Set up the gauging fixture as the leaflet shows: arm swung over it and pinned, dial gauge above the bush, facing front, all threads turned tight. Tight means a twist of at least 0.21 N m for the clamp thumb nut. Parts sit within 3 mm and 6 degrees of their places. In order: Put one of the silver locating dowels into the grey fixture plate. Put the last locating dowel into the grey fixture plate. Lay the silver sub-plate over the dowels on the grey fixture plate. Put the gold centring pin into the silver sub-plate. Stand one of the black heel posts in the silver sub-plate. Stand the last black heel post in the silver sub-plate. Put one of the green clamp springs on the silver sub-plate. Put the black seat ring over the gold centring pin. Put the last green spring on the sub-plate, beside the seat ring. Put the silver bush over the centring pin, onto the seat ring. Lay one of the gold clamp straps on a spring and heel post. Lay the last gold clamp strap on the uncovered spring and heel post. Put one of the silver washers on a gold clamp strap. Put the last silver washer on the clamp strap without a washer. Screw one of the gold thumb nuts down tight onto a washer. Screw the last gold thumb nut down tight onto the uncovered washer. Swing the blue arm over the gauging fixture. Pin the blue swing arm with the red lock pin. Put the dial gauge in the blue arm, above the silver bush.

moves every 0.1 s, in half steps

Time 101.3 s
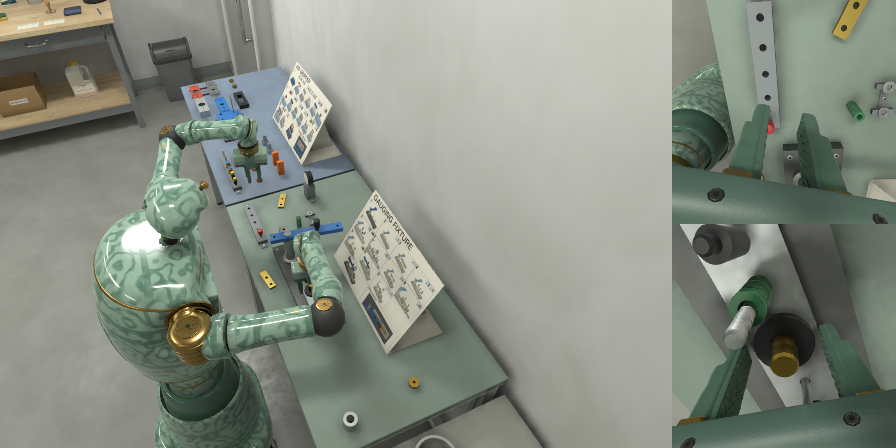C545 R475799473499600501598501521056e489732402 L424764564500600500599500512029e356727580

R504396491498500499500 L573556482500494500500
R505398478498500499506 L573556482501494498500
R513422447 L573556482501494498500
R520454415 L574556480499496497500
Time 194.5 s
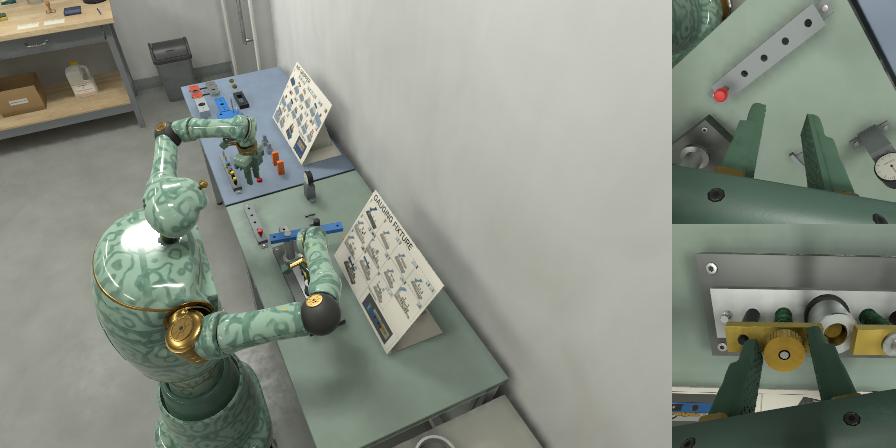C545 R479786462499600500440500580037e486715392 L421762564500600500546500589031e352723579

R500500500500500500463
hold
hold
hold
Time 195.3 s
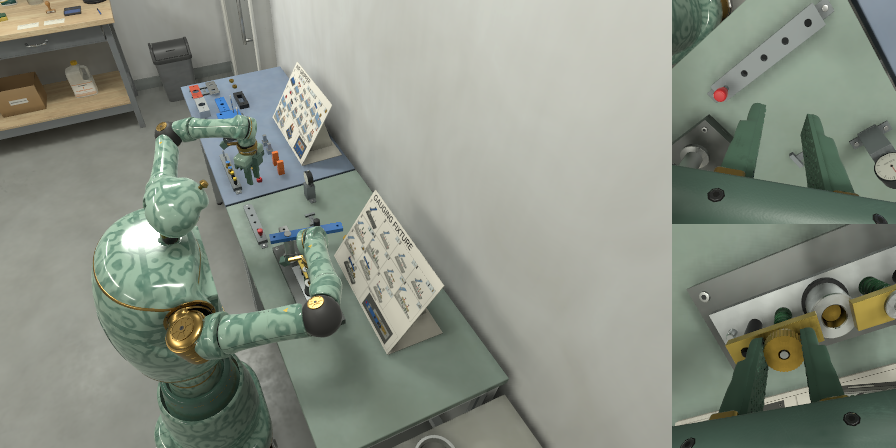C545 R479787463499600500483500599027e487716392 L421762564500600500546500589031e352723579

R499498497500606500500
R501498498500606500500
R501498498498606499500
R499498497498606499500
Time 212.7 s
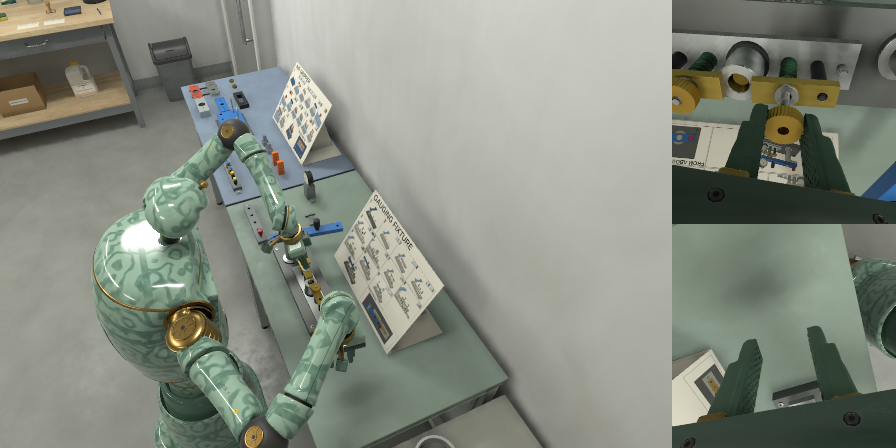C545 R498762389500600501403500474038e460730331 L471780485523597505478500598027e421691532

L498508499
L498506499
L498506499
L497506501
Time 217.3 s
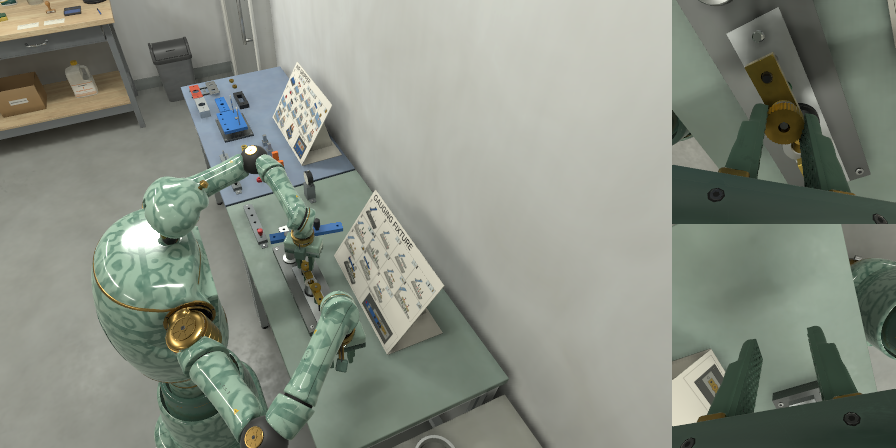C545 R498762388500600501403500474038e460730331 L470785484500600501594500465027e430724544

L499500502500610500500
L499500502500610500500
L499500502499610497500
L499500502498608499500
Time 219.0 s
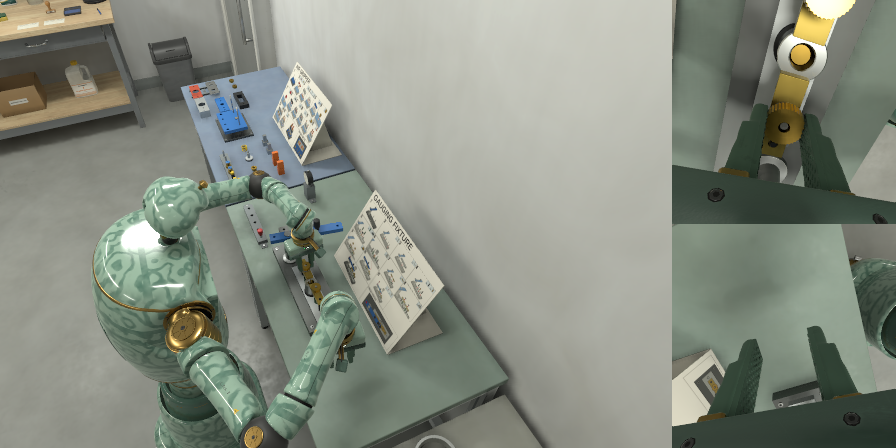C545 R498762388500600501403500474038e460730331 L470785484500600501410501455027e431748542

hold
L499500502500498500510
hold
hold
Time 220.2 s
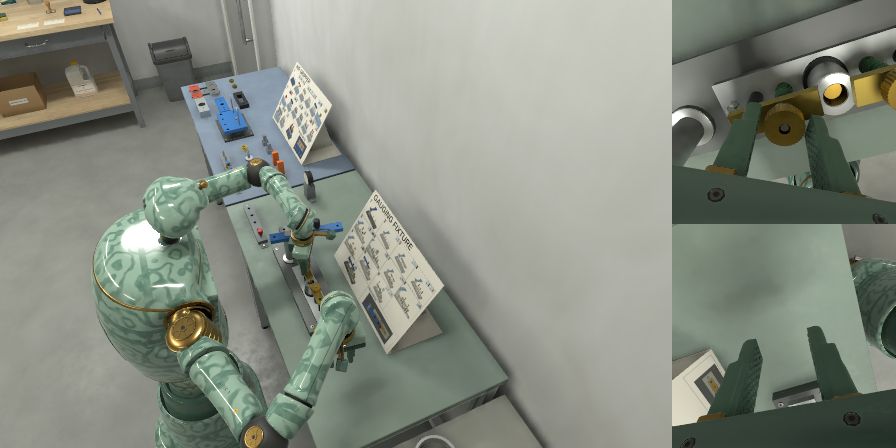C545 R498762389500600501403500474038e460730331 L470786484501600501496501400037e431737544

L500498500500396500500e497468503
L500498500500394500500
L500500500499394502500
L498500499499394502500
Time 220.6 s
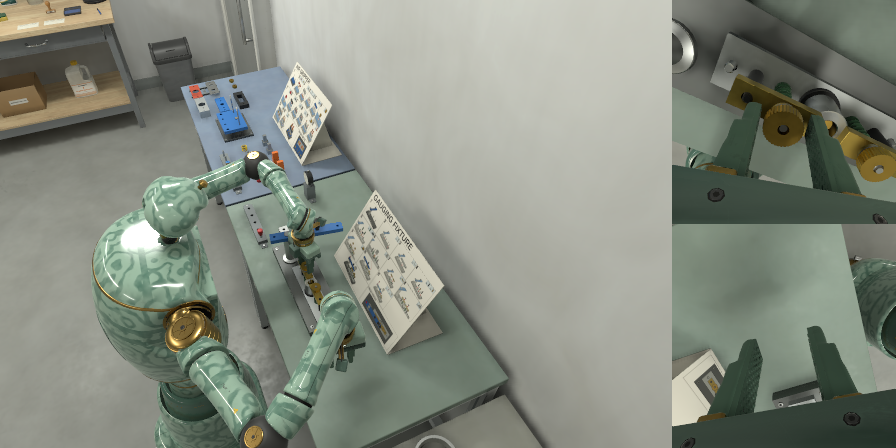C545 R498762389500600501403500474038e460730331 L471786484500600501568500426037e431729544

L498498499500394500500
L498498499500394500500
L498498499500396500500
L500498500500394500500
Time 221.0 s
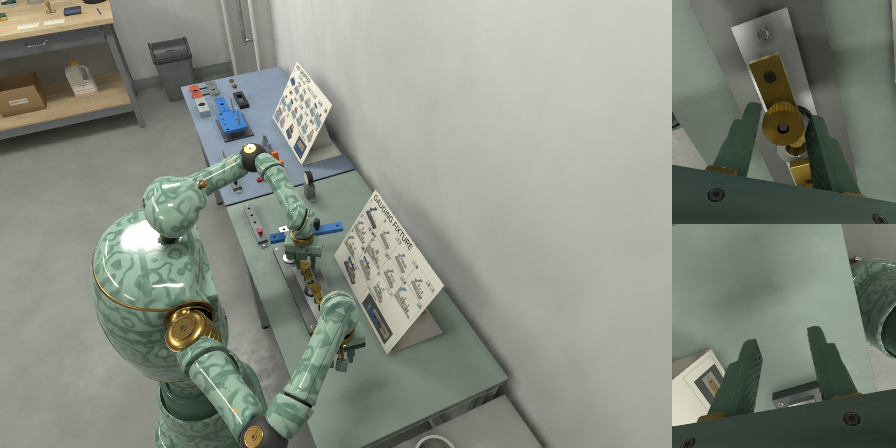C545 R498762389500600500403500474038e460730331 L470786484501600501599499486037e430721543

L500498500500394500500
L498498499500394500500
L498500499499394502500
L497500501499396502500
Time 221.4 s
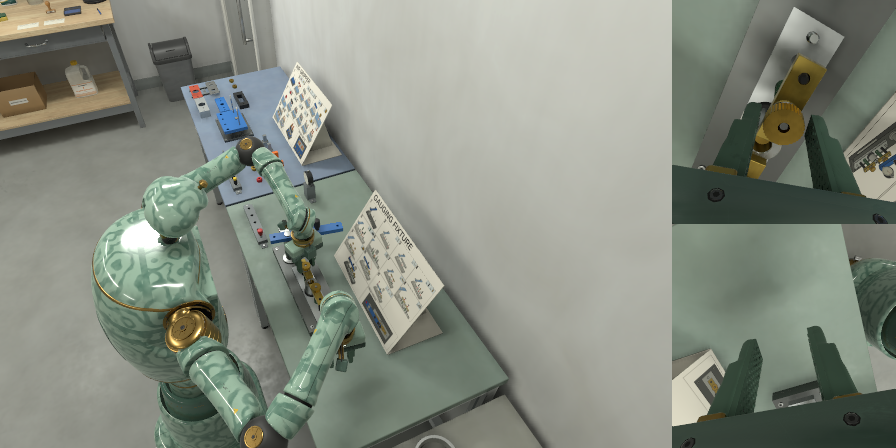C545 R498762389500600500403500474038e460730331 L470786484500600501580499561037e429712540

L499498502500396500500
L498498499500394500500
L498498499500394500500
L500500500500394500500
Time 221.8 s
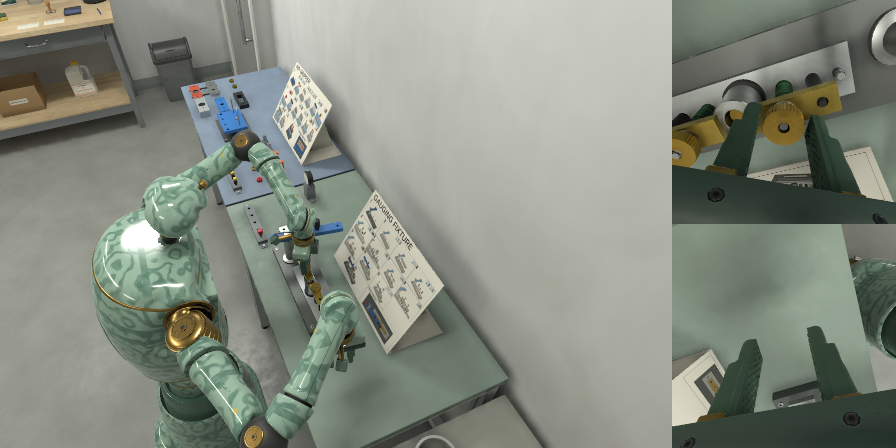C545 R498762389500600500403500474038e460730331 L470786484500600501504499600037e428703535

L500500500500394500500
L500498500500396500500e495478482
L498498499500396500500e497494497
L497500501500394500500e499504506
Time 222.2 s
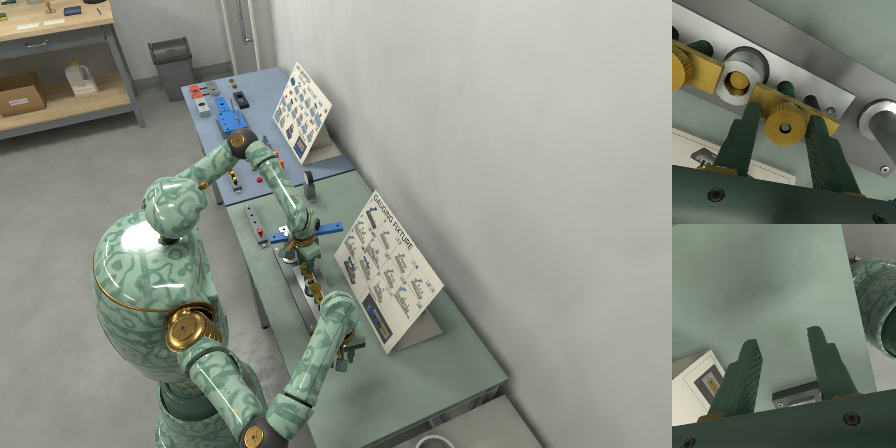C545 R498762389500600500403500474038e460730331 L470786484500600501432499574037e427699531

L499498502500394500500e498500504
L498500499498410499500
L498500499500450500500
hold
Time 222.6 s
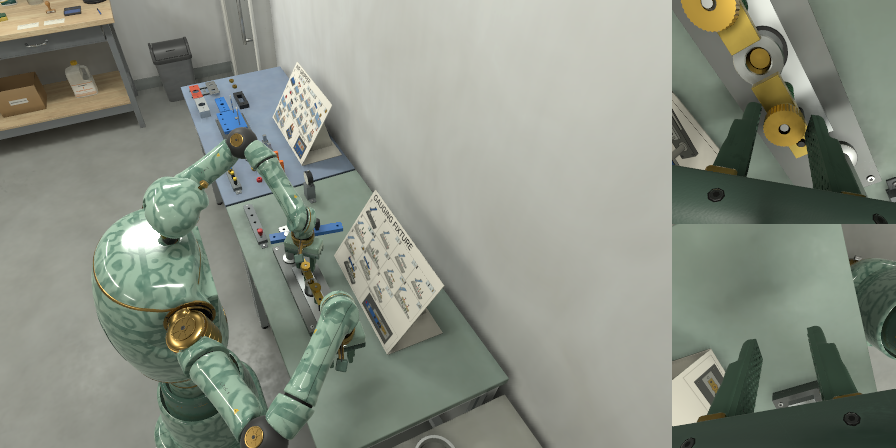C545 R498762388500600501403500474038e460730331 L470786484500600501405500530037e426697530

L500498500
L500498500500502500463
hold
hold
hold
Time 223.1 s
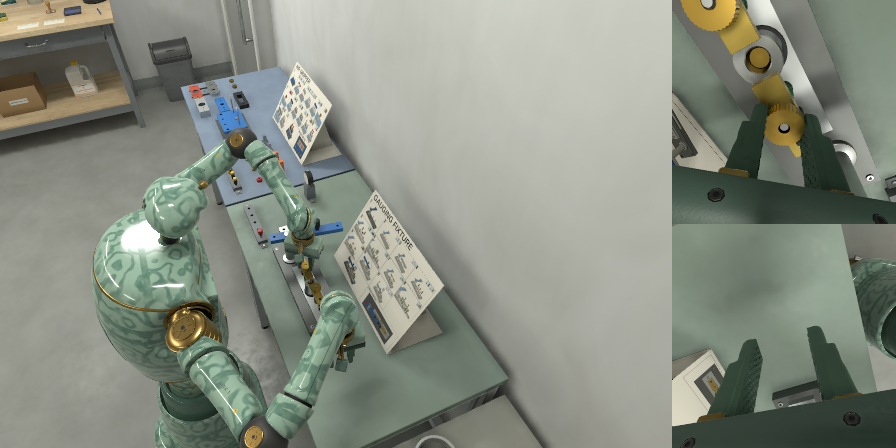C545 R497762389500600501403500474038e460730331 L470786485500600501405499531027e426697530

L500498500498516499500
L500498500498556499500
L500498500501590498500
L500498500498604499500
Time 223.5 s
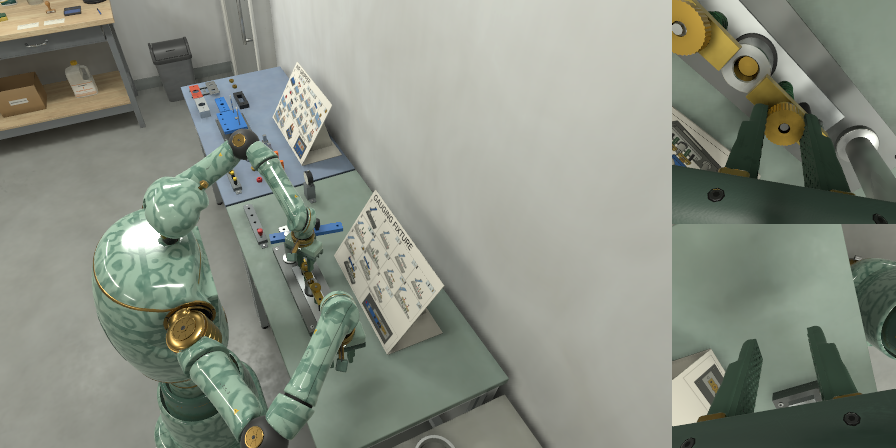C545 R498762389500600501403500474038e460730331 L470786484500600501422499563027e427701533

L500498500498606499500
L500498500498606499500
L500498500498606499500
L500498500498606499500
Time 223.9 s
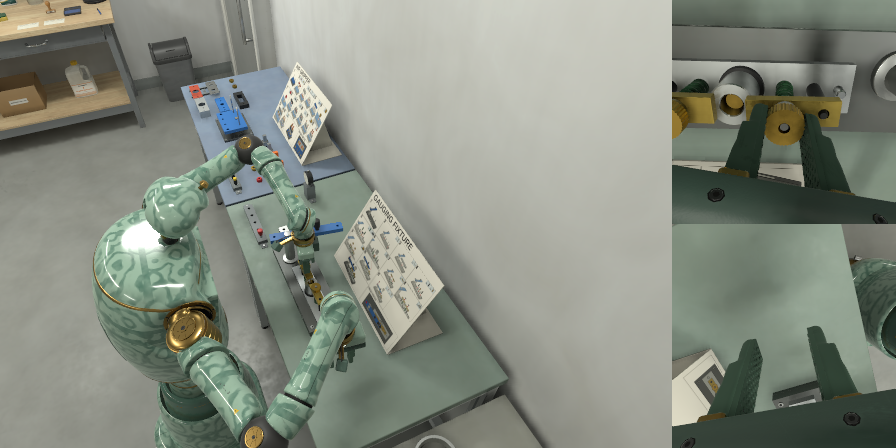C545 R498762388500600501403500474038e460730331 L470786484500600501490499600027e429711539

L500498500498604499500
L500498500498604499500
L500498500498606499500
L499498502498606499500
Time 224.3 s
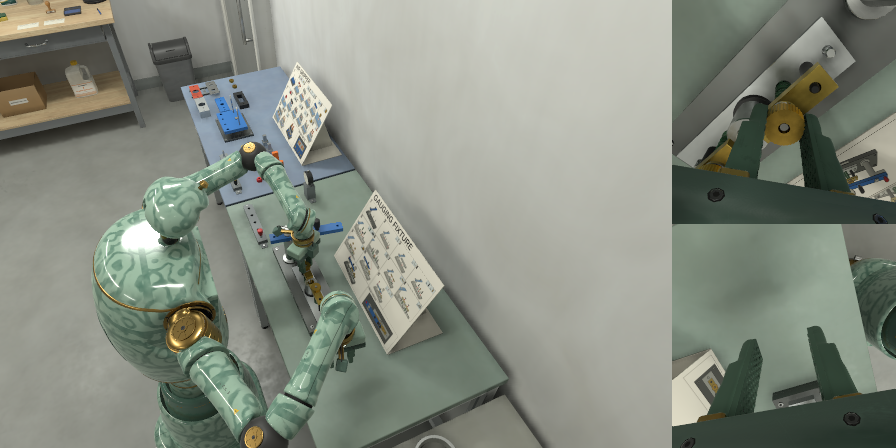C545 R498762388500600501403500474038e460730331 L470786484500600501563499578027e430720542

L499498502498606499500
L499498502498606499500
L499498502498606499500
L499498502501606498500
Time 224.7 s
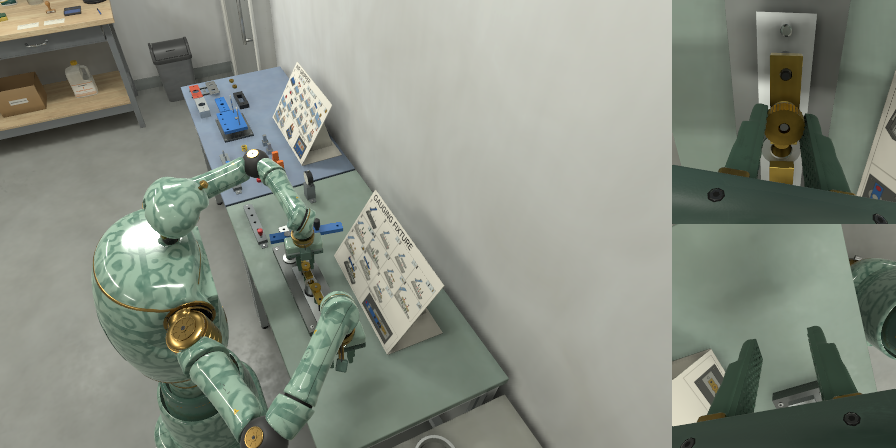C545 R498762388500600501403500474038e460730331 L470786484500600501599500510027e431728544

L499498502501606498500
L501498503498606499500
L501498503498606499500
L501498503499604497500
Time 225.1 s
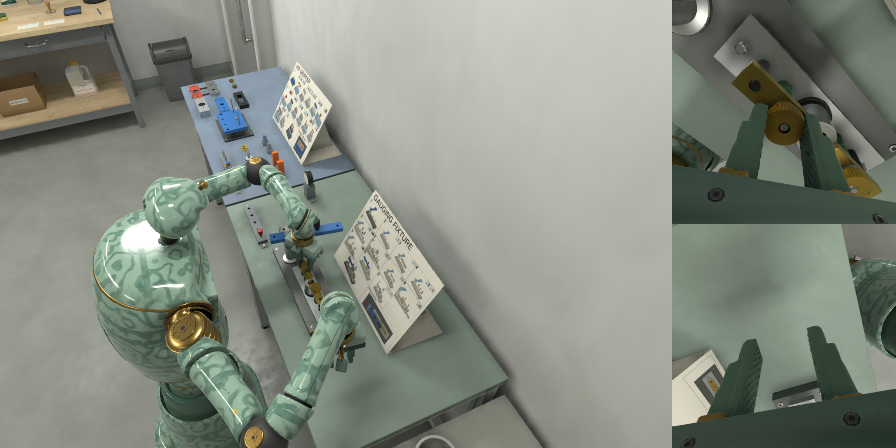C545 R497762388500600501403500474038e460730331 L470786484500600501577500437027e431736544

L501498503499606497500e500544496
L501498503499606497500
L501498503499604497500
L501498503499606497500
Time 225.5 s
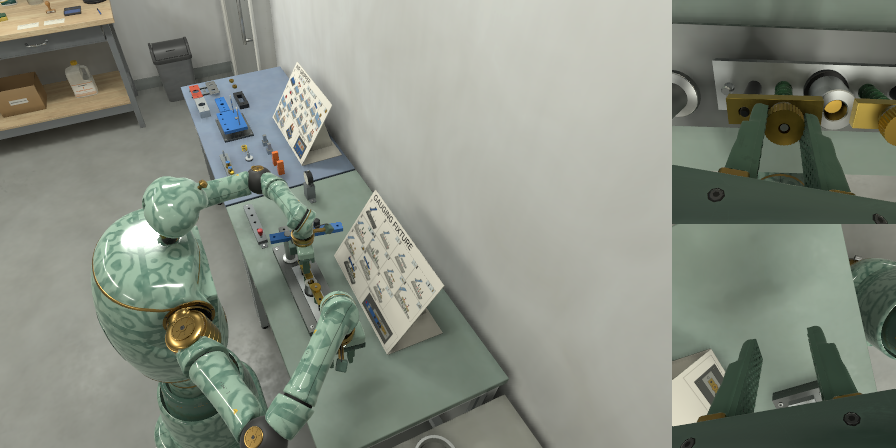C545 R498762388500600501403500474038e460730331 L470786484500600501511501401027e431745543

L501498503499606497500e500544491
L501498503499606497500
L501498503499606497500
L501498503498606499500e499514497
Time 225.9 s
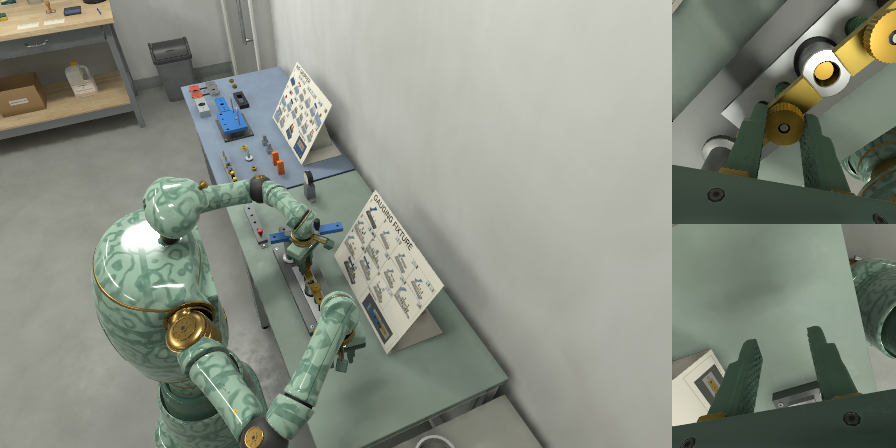C545 R498762388500600501403500474038e460730331 L470786484500600501437501422027e431753541

L501498503498590499500e499502502
L499498502498550499500
hold
hold
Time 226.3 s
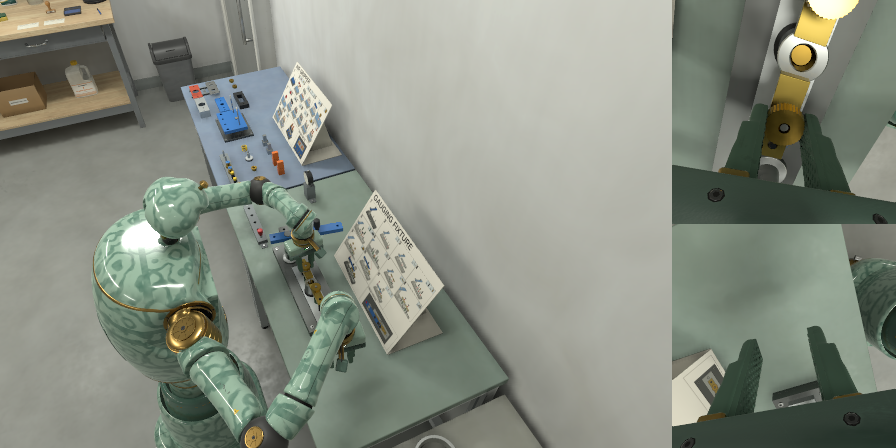C545 R498762388500600501403500474038e460730331 L470786484500600501411501455027e431753541

L499500502500500500500
hold
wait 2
L499500502500498500510
hold
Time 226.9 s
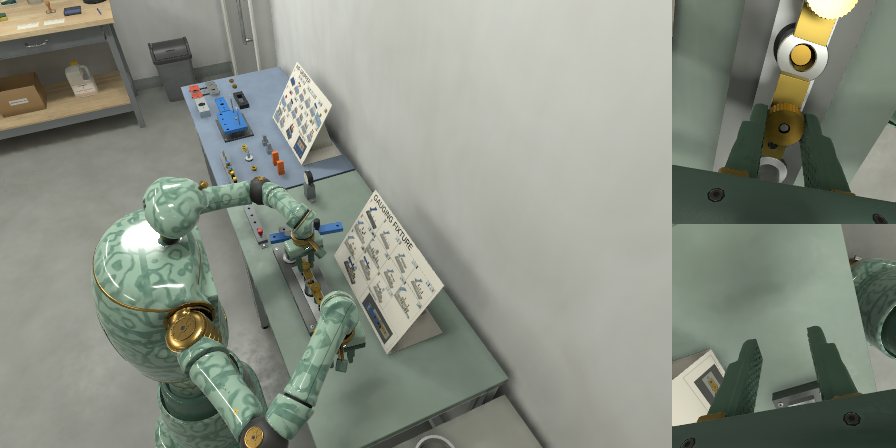C545 R498762388500600501403500474038e460730331 L470786484500600501411501455036e431753541

hold
L497498497500472500500
L499498497500430500500
L500498500500404500500
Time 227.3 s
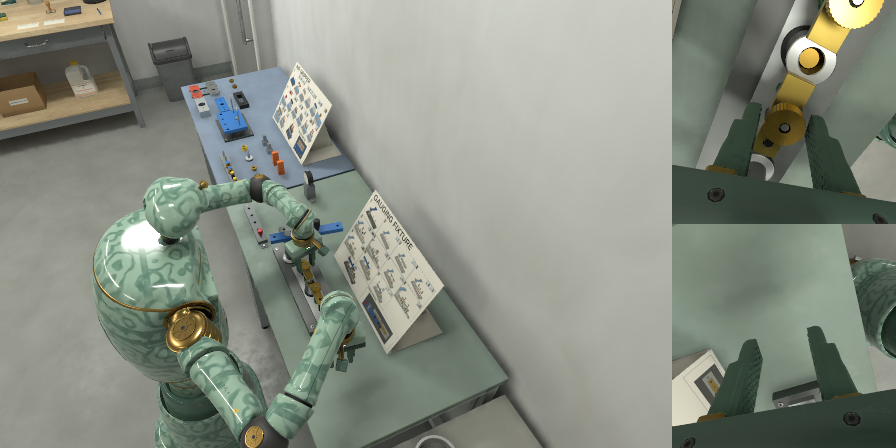C545 R498762389500600501403500474038e460730331 L470786484500600501424501435037e431750542

L500498500500396500500
L498498499500394500500e501464507
L498498499500394500500
L498498499500394500500
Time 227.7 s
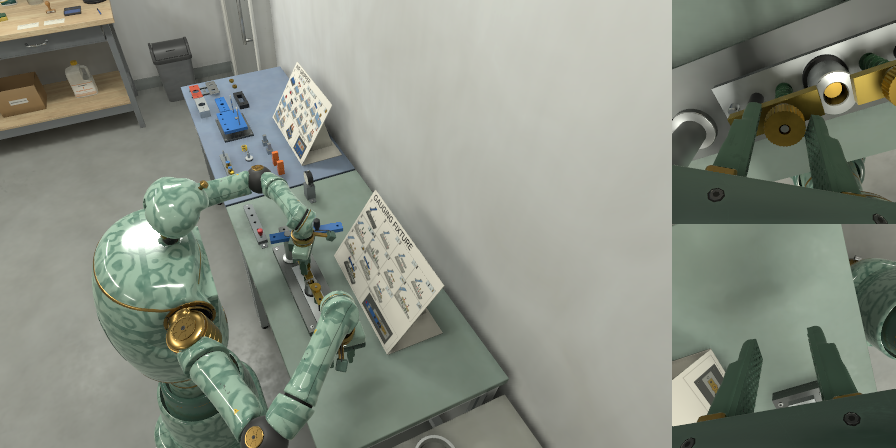C545 R498762389500600501403500474038e460730331 L470786484501600501492501400037e431742544

L500498500500394500500
L500498500500394500500
L500498500500396500500
L498498499500396500500e497468501
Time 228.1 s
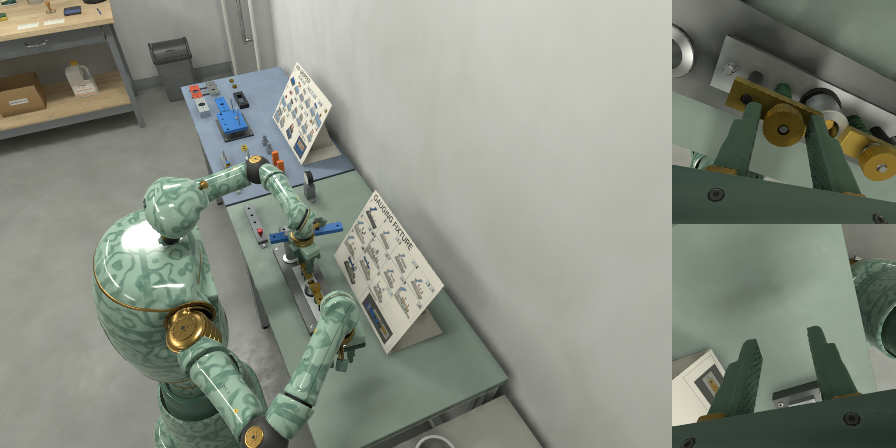C545 R498762389500600501403500474038e460730331 L471786484501600501565501424037e431733544

L498498499498394499500
L498498499500394500500
L499498502499394502500
L500500500499394502500
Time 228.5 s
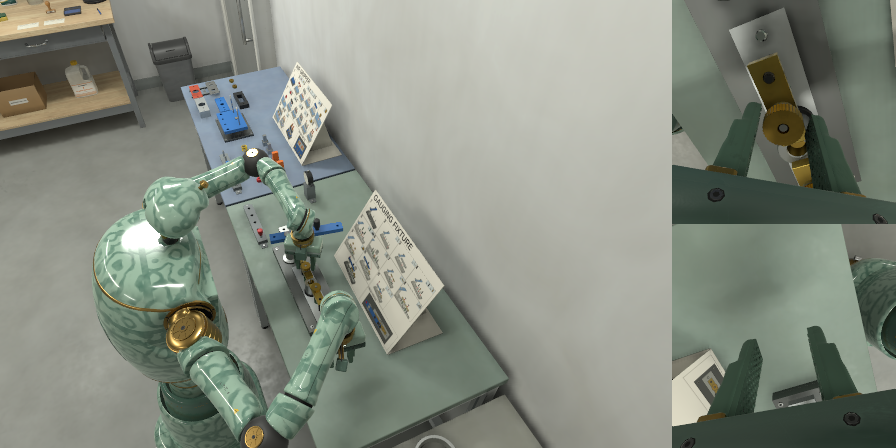C545 R498762389500600501403500474038e460730331 L470786484501600501600499492037e430725544

L498500499500396500500
L498498499500396500500
L498498499500394500500
L500498500500394500500
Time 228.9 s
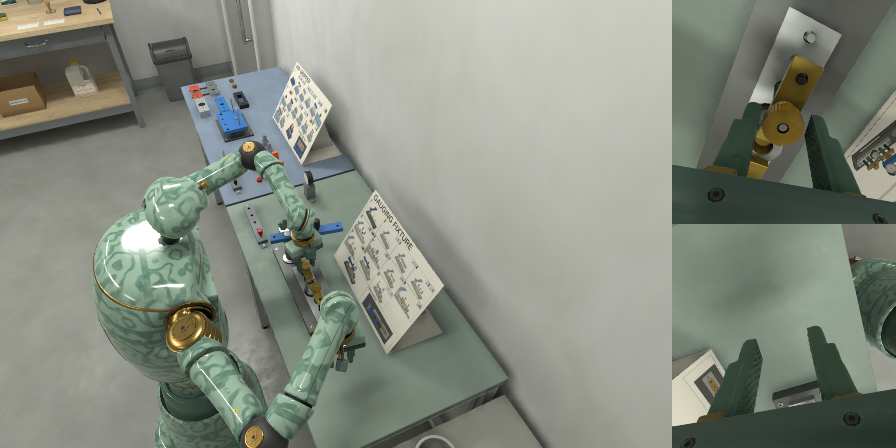C545 R498762389500600500403500474038e460730331 L470786484501600501576499565037e430716541

L498500499500396500500
L497500501500394500500
L498498499497394501500
L500498500498396499500
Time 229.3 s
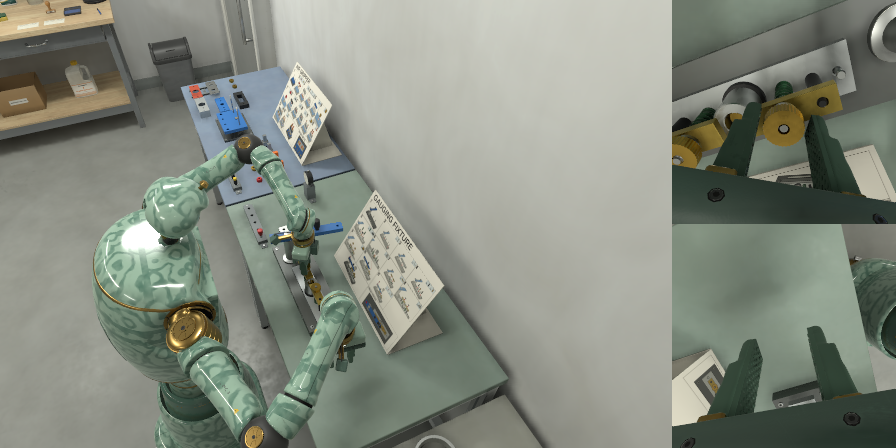C545 R498762389500600500403500474038e460730331 L470786484500600501508499600037e428708538

L500498500500394500500
L498498499500394500500
L498498499500394500500
L499500502500396500500e496480485
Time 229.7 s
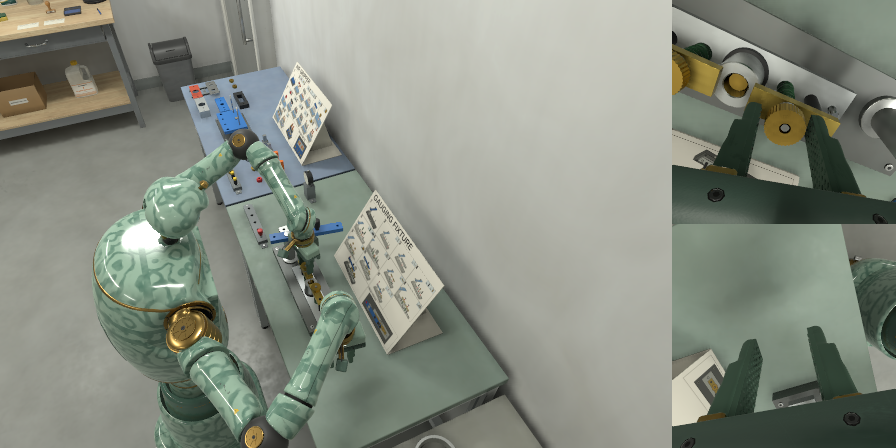C545 R498762389500600500403500474038e460730331 L470786484500600501435499576037e427699532

L500498500500396500500e499496497
L498500499498422499500
L498500499500464500500
hold
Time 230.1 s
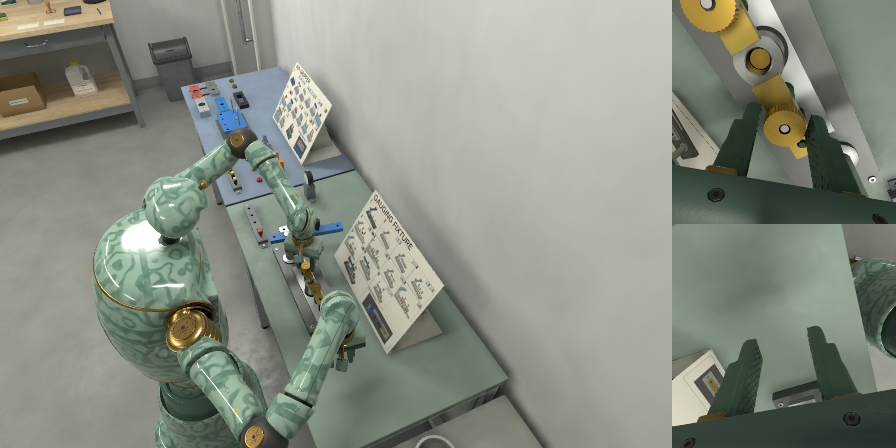C545 R498762389500600500403500474038e460730331 L470786484501600501405500532037e427698530

L500498500500500500463
hold
hold
hold
hold
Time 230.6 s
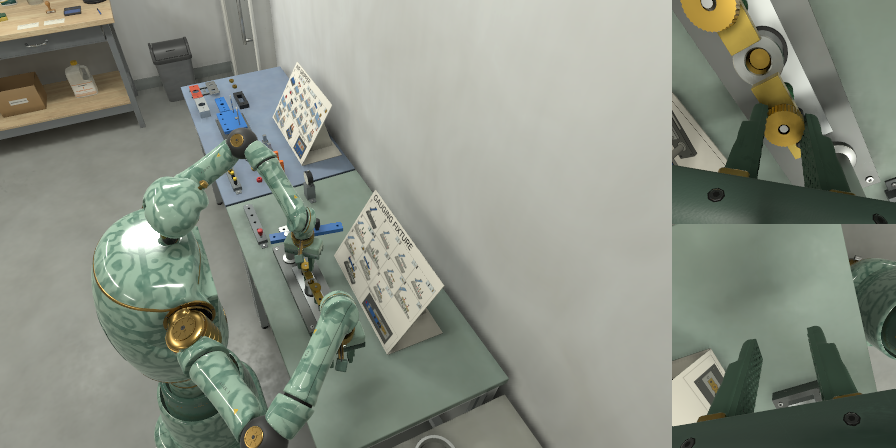C545 R497762389500600501403500474038e460730331 L470786484500600501405500530027e427698530

L500498500500528500500
L500498500500570500500
L500498500498596499500
L500498500498606499500
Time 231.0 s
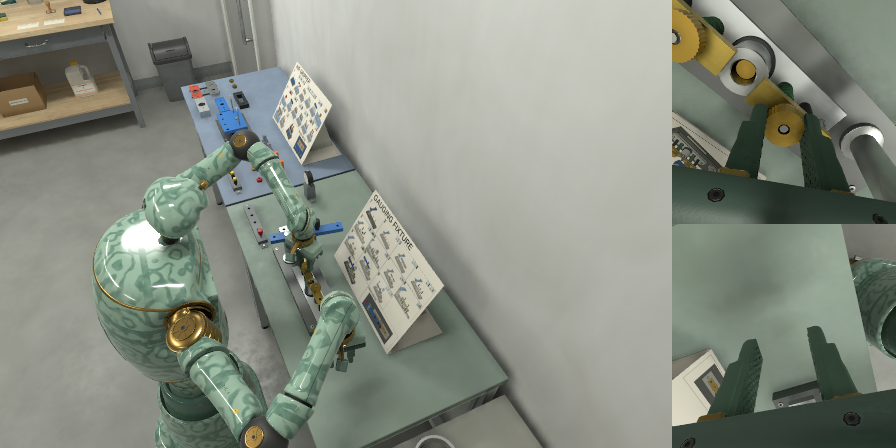C545 R498762389500600501403500474038e460730331 L470786484500600501426499567027e428703534

L500498500500606500500
L500498500500606500500
L500498500498606499500
L500498500498606499500
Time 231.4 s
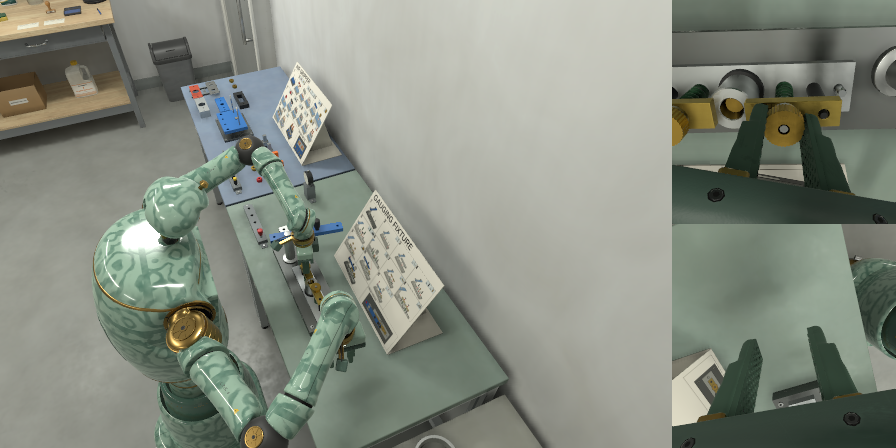C545 R498762389500600501403500474038e460730331 L470786484500600501496499600027e429712540

L500498500500606500500
L500498500498606499500
L500498500498604499500
L500498500498604499500
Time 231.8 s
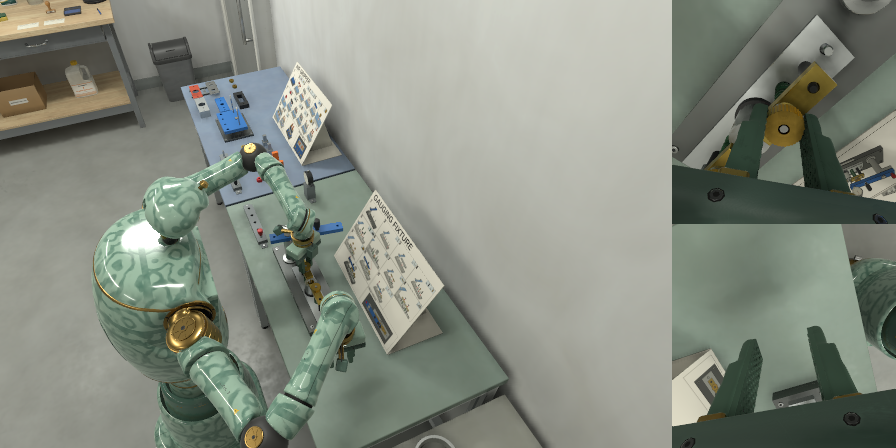C545 R498762389500600501403500474038e460730331 L470786484500600501567499574027e430721543

L500498500498606499500
L500498500500606500500
L500498500498606499500
L500498500498606499500
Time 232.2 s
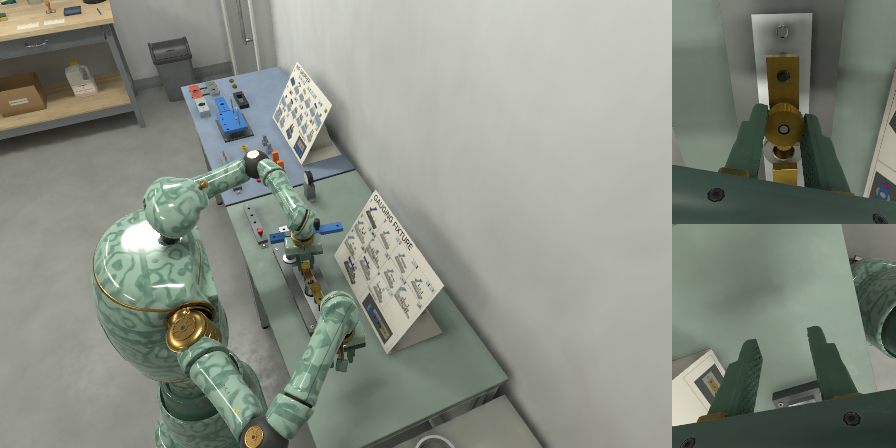C545 R498762389500600501403500474038e460730331 L470786484500600501600500505027e431729544

L500498500498606499500
L500498500499606497500
L500498500499606497500
L500498500499604497500
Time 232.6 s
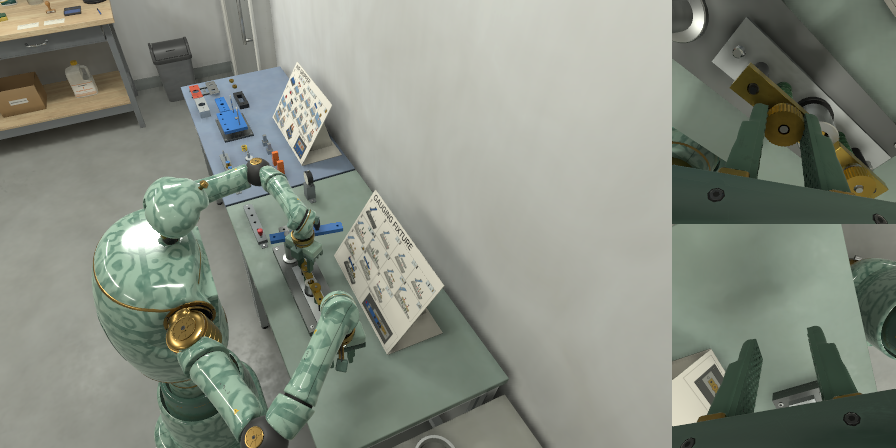C545 R498762388500600501403500474038e460730331 L470786484500600501574501432027e431737544

L499498502499606497500
L499498502499606497500e500546496
L499498502498606499500
L499498502498606499500
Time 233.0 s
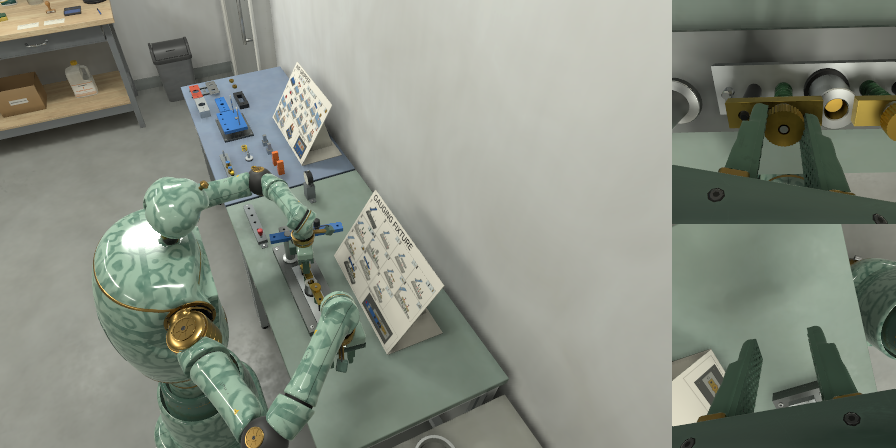C545 R498762388500600501403500474038e460730331 L470786484500600501504501400027e432746543

L499498502498604499500
L499498502498606499500e499542488
L499498502498606499500e497532492
L499498502498606499500e498512499
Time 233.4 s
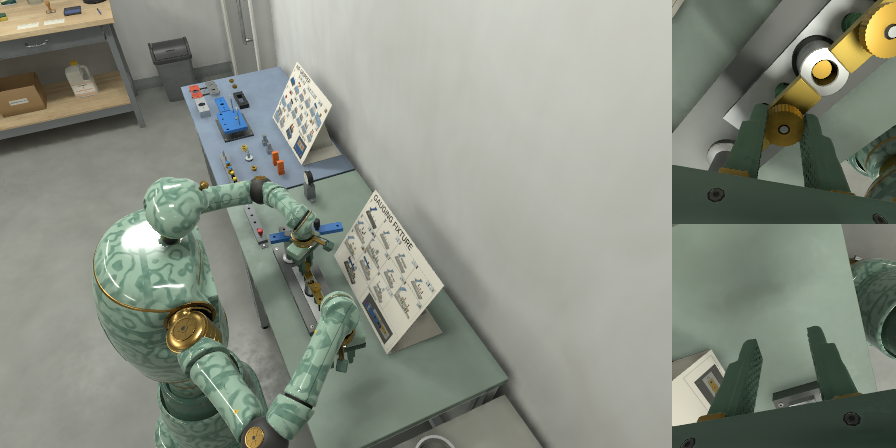C545 R498762388500600501403500474038e460730331 L470786484500600501433501426027e431753540

L499498502498578499500
L499498502498536499500
hold
hold
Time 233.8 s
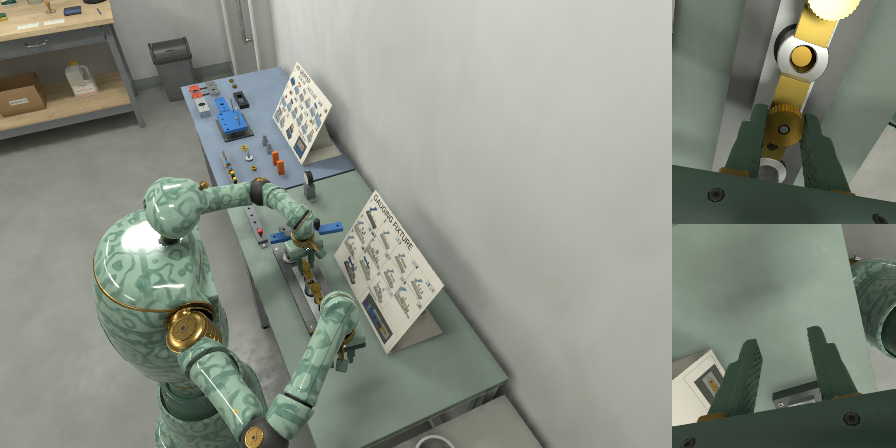C545 R498762388500600501403500474038e460731331 L470786484500600501411501454027e431754540

L499500502500500500500
hold
hold
hold
L499500502500498500510
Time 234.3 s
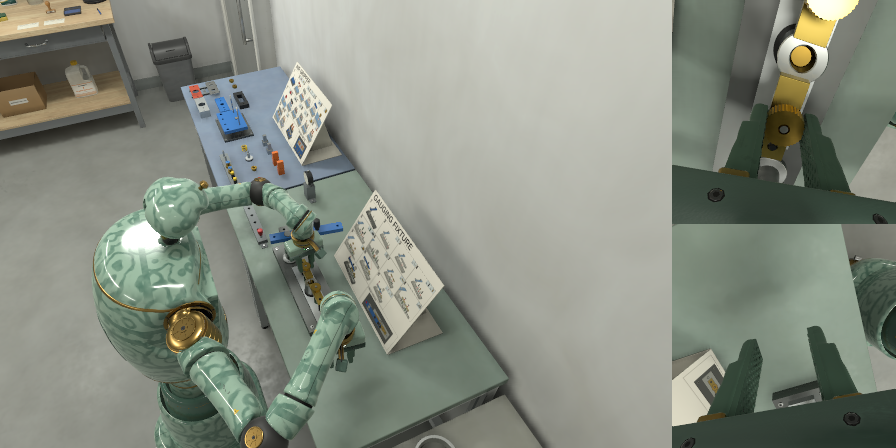C545 R498762388500600501403500474038e460731331 L470786484500600501411501455027e431754540

hold
hold
hold
L497498497500494500500
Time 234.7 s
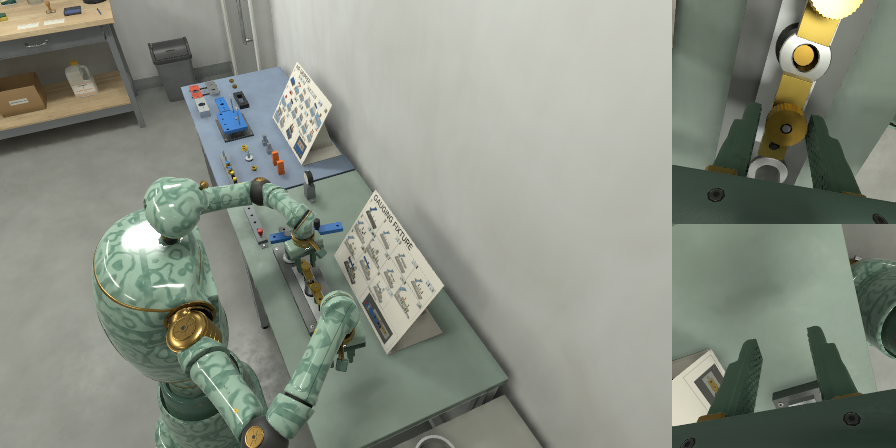C545 R498762389500600501403500474038e460731331 L470787484500600501411501454037e431754540

L498498499500460500500
L499498502500420500500
L499498502500398500500
L498498499500396500500e500464511
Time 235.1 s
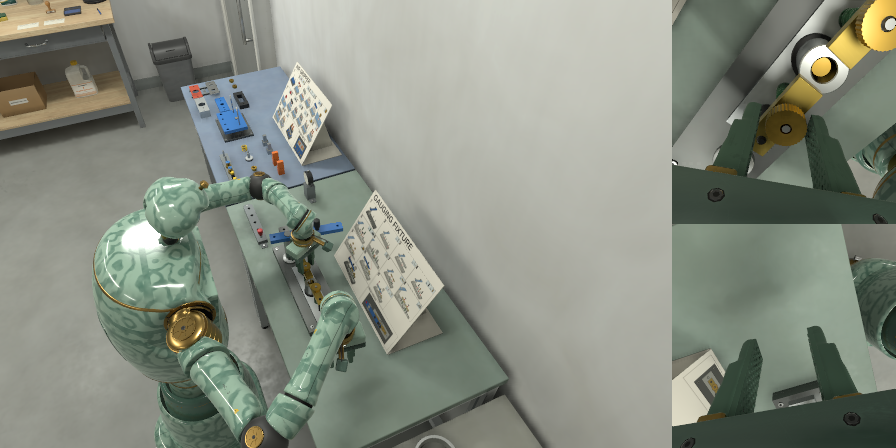C545 R498762389500600501403500474038e460731331 L470786484501600501443501418037e431748542

L500498500500396500500
L500498500500394500500
L500498500500394500500
L498498499500394500500
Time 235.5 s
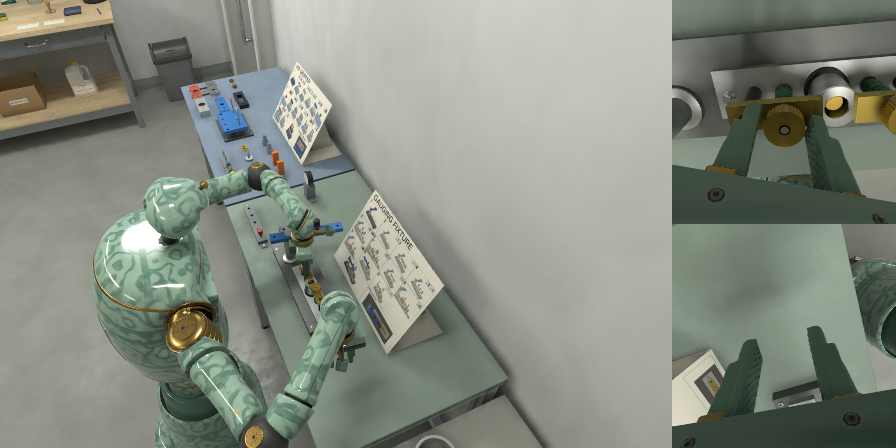C545 R498762389500600500403500474038e460731331 L470786484501600501518501402037e431740544

L498498499500394500500e498466504
L500498500500394500500
L500500500499396502500
L498498499498396499500
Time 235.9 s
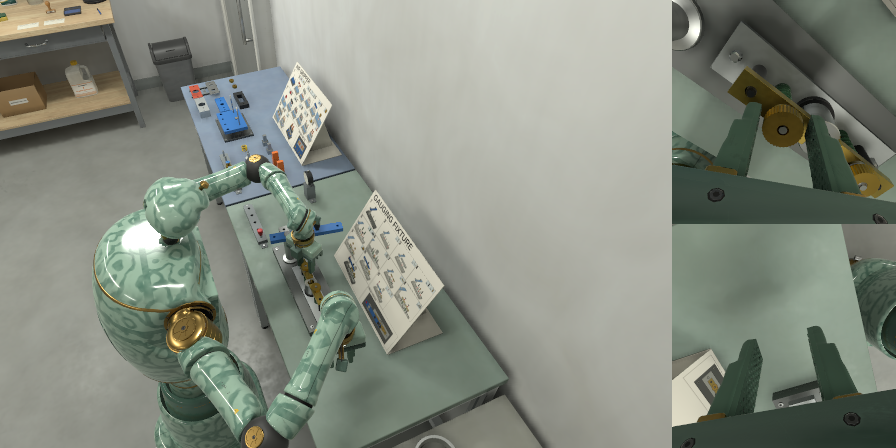C545 R498762389500600501403500474038e460731331 L471786484501600501582500443037e431732544

L498498499500394500500
L499498502500394500500
L500500500499396502500
L498498499499396502500
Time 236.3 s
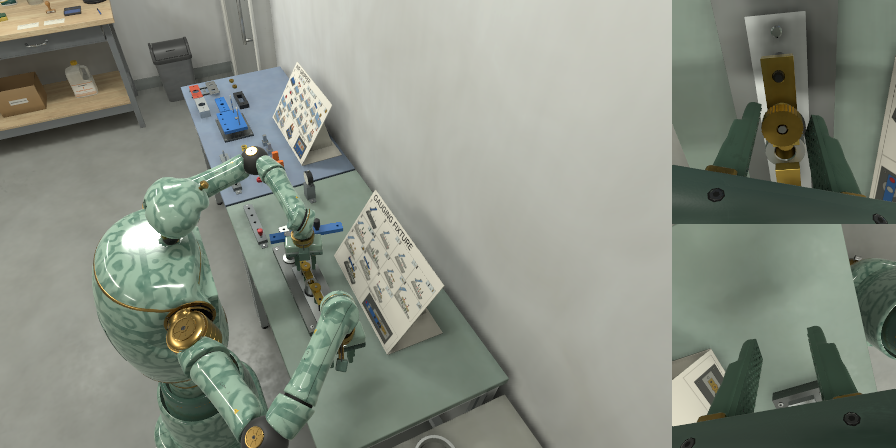C545 R498762389500600501403500474038e460731331 L471786484501600501598499518037e430723543

L498498499500394500500
L498498499500394500500
L498498499500394500500
L500498500500394500500
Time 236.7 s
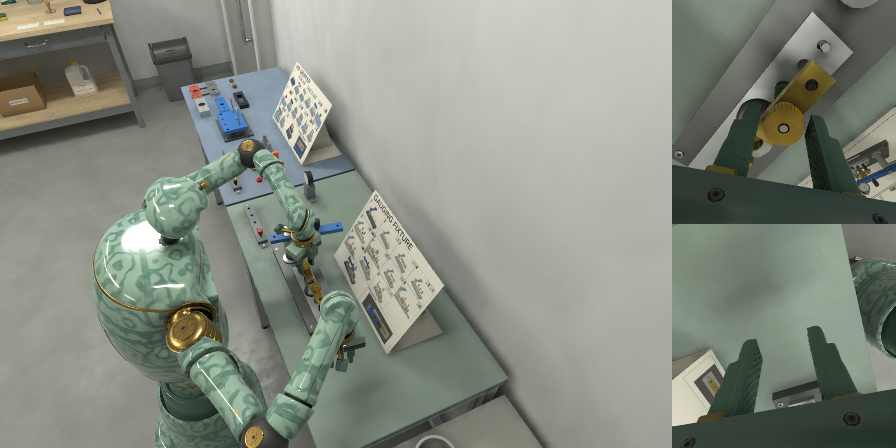C545 R498762389500600500403500474038e460731331 L470786484501600501557499582037e429714540

L500500500500394500500
L498500499500396500500
L497498501500396500500
L499498502498394499500
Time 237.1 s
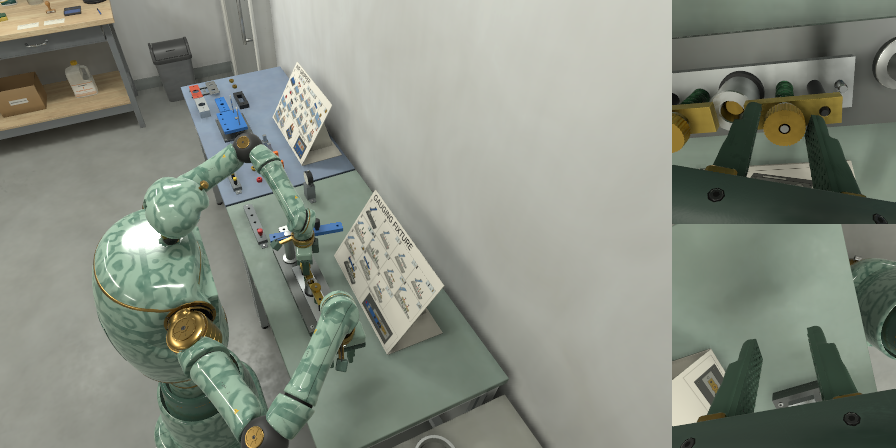C545 R498762389500600500403500474038e460731331 L470786484500600501482499598037e428705536

L500498500498394499500
L498498499500394500500e494472478
L498498499500396500500
L500500500500400500500e495478481
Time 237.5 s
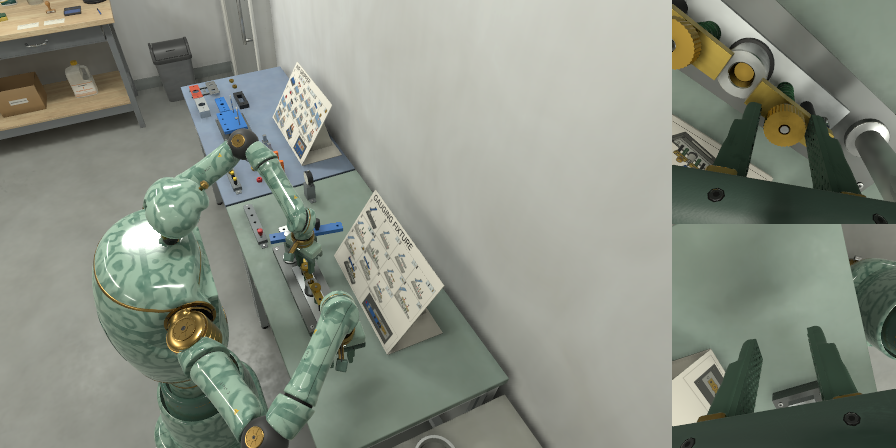C545 R498762389500600500403500474038e460731331 L470786484501600501418500557037e427698531

L500500500500434500500
L500498500500474500500
hold
L498500499498502499463
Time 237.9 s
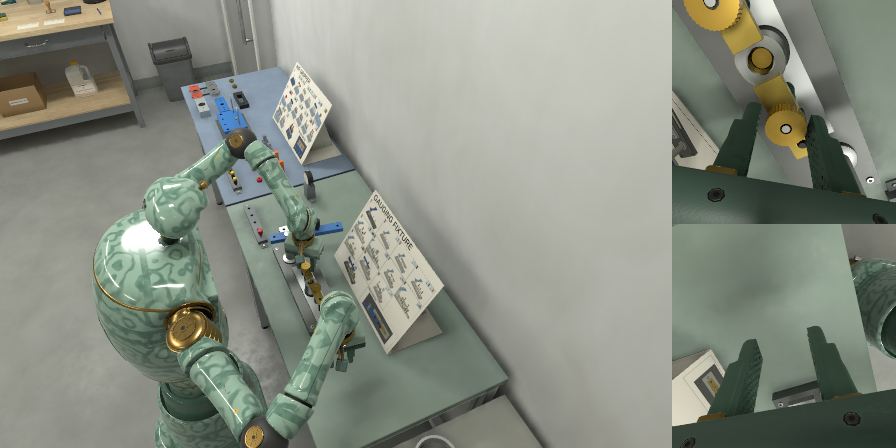C545 R498762389500600500403500474038e460730331 L471786484500600501404500530037e426697529

hold
L497500501500500500500
L500498500
L500498500500506500500
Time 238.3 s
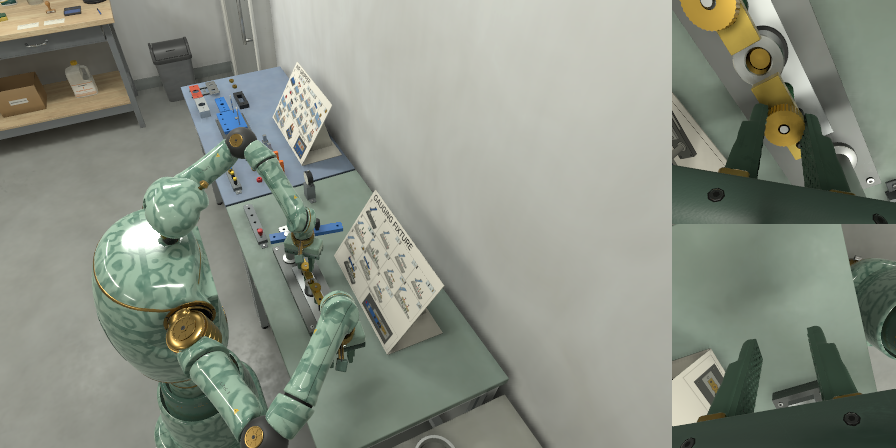C545 R498762389500600501403500474038e460730331 L470786484500600501405500530027e426697529

L500498500500540500500
L500498500500580500500
L500498500500600500500
L500498500500606500500
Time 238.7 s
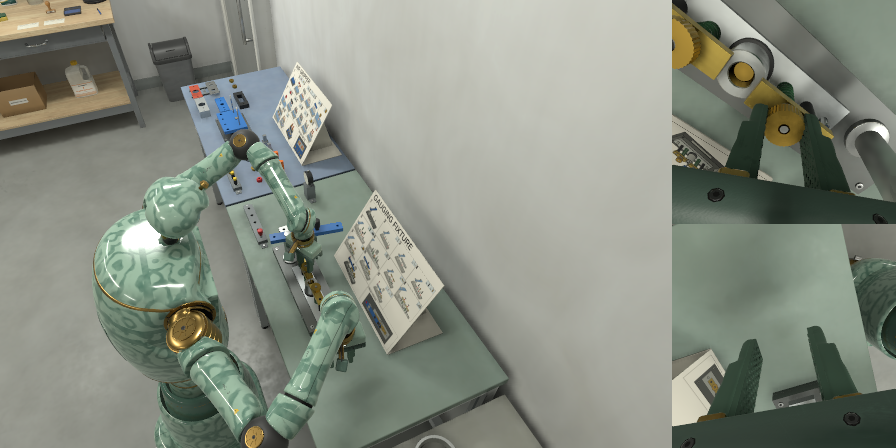C545 R498762389500600501403500474038e460731331 L470786484500600501430500572027e428702534

L500498500500606500500
L500498500500606500500
L500498500500606500500
L500498500500606500500e503534519
